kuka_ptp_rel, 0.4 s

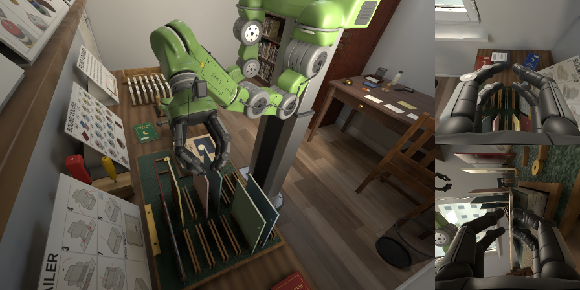R joints 7 -10 57 30 118 -117 116, 490 0 96, 0 99 -17, 0 -17 -99, 12, tips 19 -12 146, 18 16 146, -18 16 147, -18 -13 146. L joints 11 26 70 38 71 142 -97, 556 482 416, 0 77 -64, 100 0 0, 13, tips 18 15 147, 18 -14 147, -18 -15 146, -18 15 147. Torso joints 723. Base. Camera 655 717 695, -33 -67 -66, -91 40 5

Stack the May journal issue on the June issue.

R: PTP_REL {A1 1.91, A2 -0.29, A3 1.88, A4 1.31, A5 6.00, A6 -3.72, A7 -2.16}
R: GRIP(11.0)
R: SET_thumb({thumb_x 0.0, thumb_y -1.4, thumb_z 1.8})
R: SET_index({index_x 0.0, index_y -1.1, index_z 1.4})
R: SET_middle({middle_x 0.0, middle_y -0.9, middle_z 0.8})
R: SET_ring({ring_x 0.0, ring_y -1.9, ring_z 1.2})
L: PTP_REL {A1 0.00, A2 0.05, A3 -0.06, A4 -0.02, A5 0.03, A6 -0.02, A7 0.03}
L: GRIP(13.7)
